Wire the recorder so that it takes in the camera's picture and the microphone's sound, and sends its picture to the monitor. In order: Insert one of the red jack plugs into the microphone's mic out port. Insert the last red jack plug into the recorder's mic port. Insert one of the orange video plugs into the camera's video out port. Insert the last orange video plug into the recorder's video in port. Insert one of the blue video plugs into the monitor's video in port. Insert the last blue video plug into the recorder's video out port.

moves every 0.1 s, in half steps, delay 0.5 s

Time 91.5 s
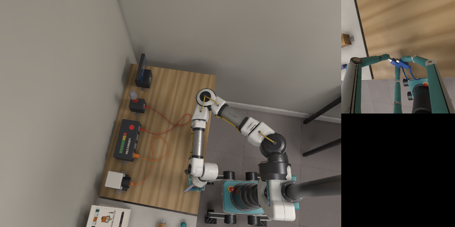C571 R512894272471593478575537555033t500467700i515509700m484507700e536814376

hold
Ri476494492m527499491
Rm525495492
Ri474498492m522490492
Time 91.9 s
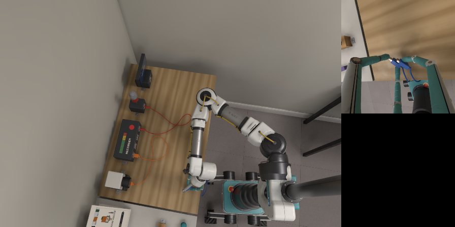C571 R511893272470593478575537555033t500467700i516510700m485508700e536814376

Ri472501491m519485492
Ri471502491m516481492
Ri472503491m517481492
Ri474500492m520488492
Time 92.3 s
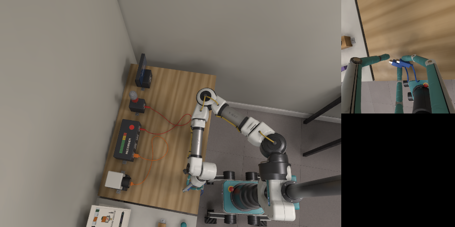C571 R511893272470593478575537555035t500467700i518507700m488514700e536814376

Ri483488493m520506495
Ri500480498m500519504
Ri511487502m488526509
Ri520492505m488527508
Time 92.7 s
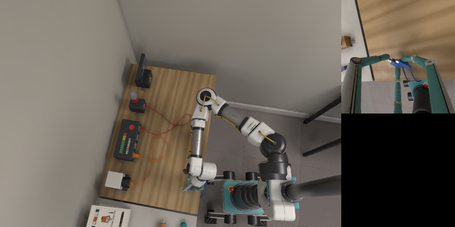C571 R511893272470593478575537555033t500466700i511513699m483500699e536814376

Ri524494504m488527507
Ri522493502m487527504
Ri509496500m490506502
Ri494499499m499491499
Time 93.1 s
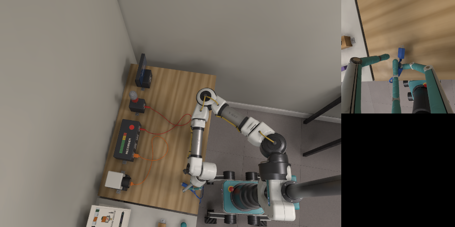C571 R511893272470593478575537555026t500466700i498515696m501491692e536814376

Ri487502499m506482498
Ri489503499m506487498
Rm504494499
Rm502497499
